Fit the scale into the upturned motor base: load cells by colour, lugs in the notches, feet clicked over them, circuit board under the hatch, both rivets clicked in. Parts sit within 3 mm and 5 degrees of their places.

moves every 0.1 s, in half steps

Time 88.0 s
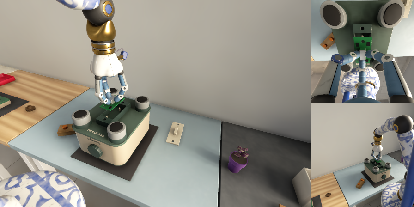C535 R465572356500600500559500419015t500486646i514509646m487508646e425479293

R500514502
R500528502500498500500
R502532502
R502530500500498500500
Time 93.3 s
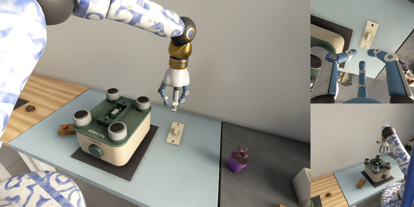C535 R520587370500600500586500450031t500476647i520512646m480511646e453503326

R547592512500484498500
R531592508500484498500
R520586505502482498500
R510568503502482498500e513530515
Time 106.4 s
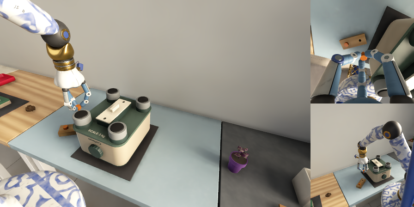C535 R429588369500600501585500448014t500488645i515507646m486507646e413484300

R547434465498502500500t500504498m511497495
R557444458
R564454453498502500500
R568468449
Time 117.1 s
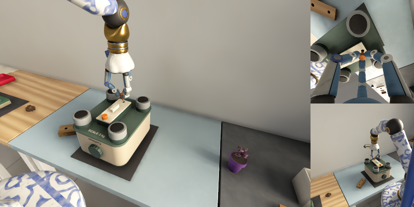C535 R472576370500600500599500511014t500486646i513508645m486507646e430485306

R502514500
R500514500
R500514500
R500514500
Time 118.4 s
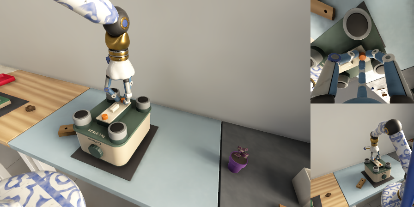C535 R472581370500600500599500511023t500480646i517510646m483509646e430486308

hold
Ri502501501
Rt500499501
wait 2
R500490500
R500480500t500503500i497498500m501499501
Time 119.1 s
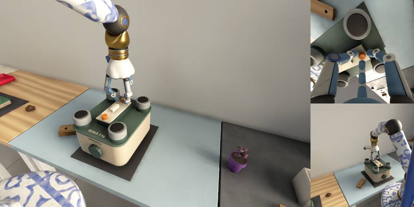C535 R472579370500600500599500511026t500479647i518511647m482510646e430486308

R502480498t500506500i495497500m503498501
R502484498m504498501e494498498
R502488500t500506500i495497500m505497500
R500492500t500506500i495497500m506497500
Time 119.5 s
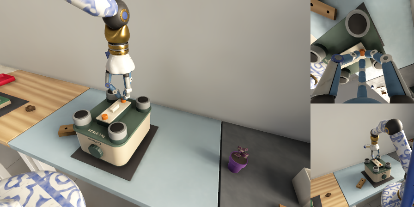C535 R472576370500600500599500511013t500486647i513507647m487507647e429485307

R500498500t500506500i495497500m506497500
R500504500t500506500i495497500m506497500
R500508500t500506499i495497499m506497499
R500510500i495497499m506497499
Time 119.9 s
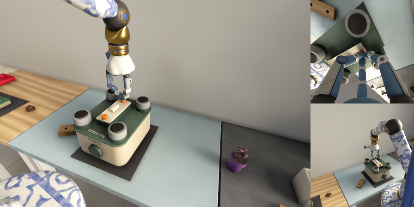C535 R472577370500600500599500511000t500493647i508505647m493505647e429485307

R500512500t500504498i494497497m506496497
R500512500t500505498i494497497
R500518500
R500524500t500513493i485491490m516491490
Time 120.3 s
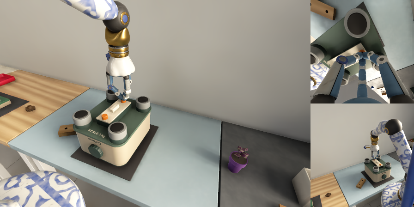C535 R472578370500600501599500511000t500494647i507504647m493504647e429485308

R500528500t500521487i475485480m526485480
R500532500t500524484i471483475m529482475
hold
hold
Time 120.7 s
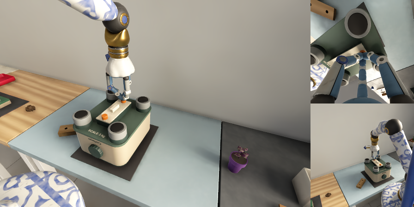C535 R472579370500600501599500511000t500495646i505504646m495504646e429485308

R502516502m528483476
R502502500
R500488498
R497478492
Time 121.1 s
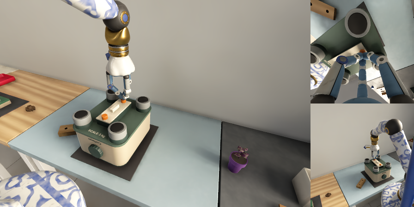C535 R472577370500600500599500511000t500495646i505504646m495504646e429485307

R486476471
R478482450
R471490434
R468498423
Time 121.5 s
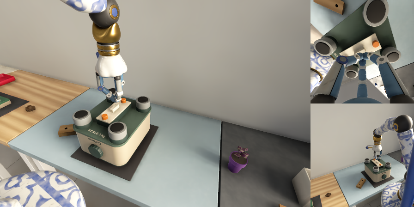C535 R466574358500600501599500511000t500495646i505504646m495504646e430480295

R468506425
R473510438t500521487i475484479m526484479
R483514461t500514492i482489487m518489487
R491516481t500507495i490494493m511494493
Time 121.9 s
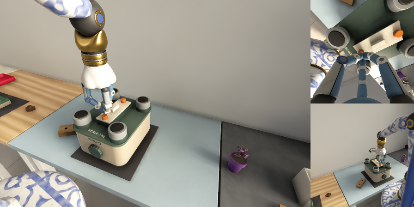C535 R462577346500600501599500511000t500495646i506504646m495504646e433476280

R496518494t500501498i497499498m503499498
R498518498i497499498
R500516500t500502499
R500520500t500511494i486493491m513492491
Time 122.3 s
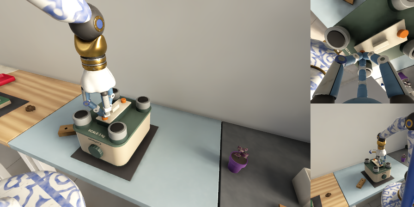C535 R461579345500600500599500511000t500493645i506504645m494504645e433476281

R500526500t500519488i476487482m523486482
R500528500t500523485i472484476m528483476
R502528500i473484477m527484477
R502528500i473484478
Rm527483478
Rt500522487i473483478m528483478
R502526500
R502518500
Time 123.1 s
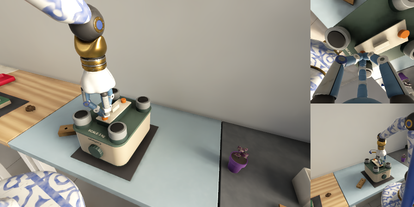C535 R461579345500600501599500511000t500495645i505504645m495504645e433476281

R502506500i473484478m527483478
R502490500t500510493i484490488m516490488
R504470502t500487500i508504499m492504499
R508448505t500475501i525514501m478512501
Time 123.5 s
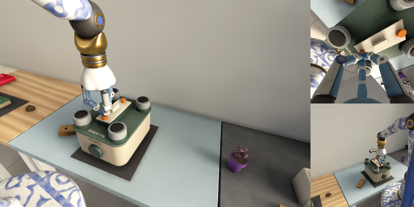C535 R462576346500600500599500511000t500492645i506503645m494503645e434476279

R513436509t500471502i526515502m473515502
R523434516t500479501i521512502
R529438518m489507500
R531448518t500496500
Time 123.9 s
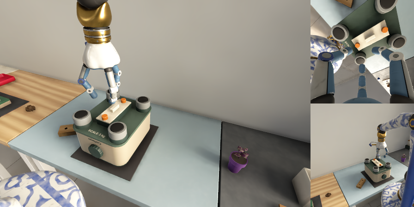C535 R466561348500600500599500511057t500463646i532518647m469518647e435475277

R529458518i501501500
R521470514
R513482509
R508492505
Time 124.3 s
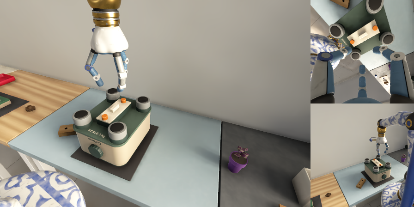C535 R471554351500600500599500511060t500462647i533519647m468519646e434476281

hold
R500500500
hold
hold
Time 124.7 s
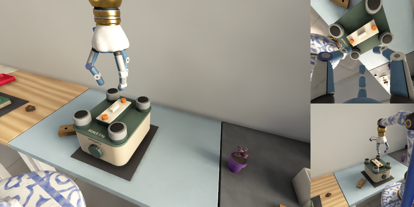C535 R471554352500600500599500511060t500462647i533519647m468519646e434476281

hold
hold
hold
hold
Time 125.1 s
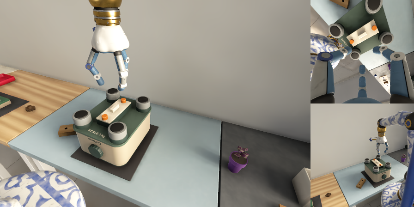C535 R471554352500600500599500511060t500462647i533519647m468519646e434476281

hold
hold
hold
hold
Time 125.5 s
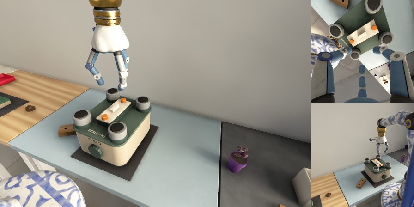C535 R471554352500600500599500511060t500462647i533519647m468519646e434476281

done
